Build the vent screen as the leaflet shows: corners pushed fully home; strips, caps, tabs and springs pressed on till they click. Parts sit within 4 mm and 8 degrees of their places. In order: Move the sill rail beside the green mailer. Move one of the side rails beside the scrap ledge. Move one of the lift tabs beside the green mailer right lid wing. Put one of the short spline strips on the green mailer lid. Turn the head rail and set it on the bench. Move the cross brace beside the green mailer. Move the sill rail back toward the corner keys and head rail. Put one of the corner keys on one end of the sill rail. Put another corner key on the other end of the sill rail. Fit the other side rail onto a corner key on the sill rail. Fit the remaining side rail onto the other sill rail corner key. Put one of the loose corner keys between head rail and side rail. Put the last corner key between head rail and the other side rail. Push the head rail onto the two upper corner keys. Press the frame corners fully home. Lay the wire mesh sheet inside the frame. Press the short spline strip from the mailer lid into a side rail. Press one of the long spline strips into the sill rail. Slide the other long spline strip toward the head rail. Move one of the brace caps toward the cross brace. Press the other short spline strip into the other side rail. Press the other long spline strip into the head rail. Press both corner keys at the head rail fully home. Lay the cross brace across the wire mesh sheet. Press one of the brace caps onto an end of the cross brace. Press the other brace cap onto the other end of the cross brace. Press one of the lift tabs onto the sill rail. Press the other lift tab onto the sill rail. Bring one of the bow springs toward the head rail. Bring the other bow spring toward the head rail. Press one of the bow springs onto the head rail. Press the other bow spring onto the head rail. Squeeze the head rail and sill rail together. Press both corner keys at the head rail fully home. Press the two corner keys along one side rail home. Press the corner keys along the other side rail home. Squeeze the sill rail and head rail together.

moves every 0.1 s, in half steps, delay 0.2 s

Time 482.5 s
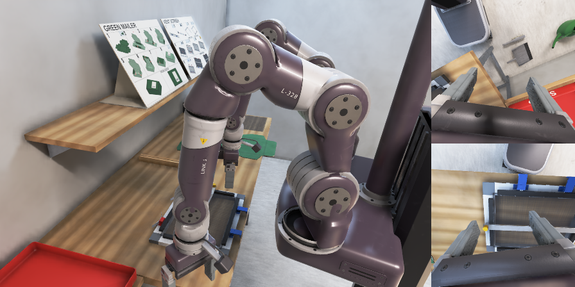C525 R516641465500600500503500400093e537517459 L495640352500600500424500435094e514516354

B488512546
B492508530
hold
hold
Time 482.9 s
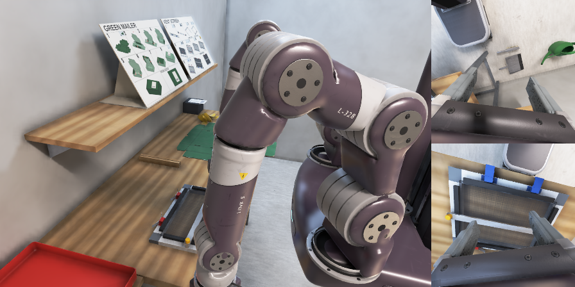C525 R510641447500600500517500401093e532517445 L505640332499600500434500425094e523516337

hold
hold
hold
hold
